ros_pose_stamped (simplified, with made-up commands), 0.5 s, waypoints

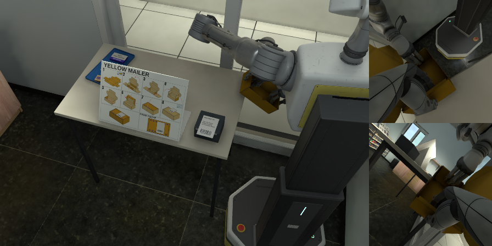R 461 78 711, 12 46 -88, 3 89 46, 4, tips 18 47 133, 26 68 134, 7 67 131, -10 65 130. L 474 238 849, 12 64 -76, 7 75 65, 27, tips 16 -32 133, 25 -73 135, 6 -75 135, -11 -71 131. Base. Camera -787 406 2090, 61 8 -79, 12 -99 -1
right_pose: {position: {x: 0.4613, y: 0.0782, z: 0.7108}, orientation: {x: 0.027, y: 0.970, z: 0.237, w: 0.053}}
right_gripper: {position: 0.0039}
right_thumb: {thumb_x: 0.0181, thumb_y: 0.0470, thumb_z: 0.1327}
right_index: {index_x: 0.0261, index_y: 0.0675, index_z: 0.1342}
right_middle: {middle_x: 0.0067, middle_y: 0.0667, middle_z: 0.1313}
right_ring: {ring_x: -0.0102, ring_y: 0.0653, ring_z: 0.1297}
left_pose: {position: {x: 0.4737, y: 0.2379, z: 0.8489}, orientation: {x: 0.056, y: 0.935, z: 0.347, w: 0.044}}
left_gripper: {position: 0.0266}
left_thumb: {thumb_x: 0.0155, thumb_y: -0.0315, thumb_z: 0.1330}
left_index: {index_x: 0.0250, index_y: -0.0733, index_z: 0.1349}
left_middle: {middle_x: 0.0063, middle_y: -0.0752, middle_z: 0.1346}
left_ring: {ring_x: -0.0112, ring_y: -0.0714, ring_z: 0.1312}
base: {forward: 0.0000, left: 0.0000, turn_left: 0.000}

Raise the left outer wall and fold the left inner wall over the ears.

right_pose: {position: {x: 0.4612, y: 0.0783, z: 0.7104}, orientation: {x: 0.027, y: 0.970, z: 0.237, w: 0.052}}
right_gripper: {position: 0.0000}
right_thumb: {thumb_x: 0.0108, thumb_y: 0.0785, thumb_z: 0.1153}
right_index: {index_x: 0.0236, index_y: 0.0521, index_z: 0.1285}
right_middle: {middle_x: 0.0061, middle_y: 0.0590, middle_z: 0.1280}
right_ring: {ring_x: -0.0102, ring_y: 0.0623, ring_z: 0.1287}
left_pose: {position: {x: 0.4739, y: 0.2428, z: 0.8442}, orientation: {x: 0.056, y: 0.933, z: 0.352, w: 0.044}}
left_gripper: {position: 0.0185}
left_thumb: {thumb_x: 0.0158, thumb_y: -0.0351, thumb_z: 0.1332}
left_index: {index_x: 0.0247, index_y: -0.0684, index_z: 0.1347}
left_middle: {middle_x: 0.0063, middle_y: -0.0720, middle_z: 0.1348}
left_ring: {ring_x: -0.0112, ring_y: -0.0702, ring_z: 0.1312}
base: {forward: 0.0001, left: 0.0000, turn_left: 0.000}
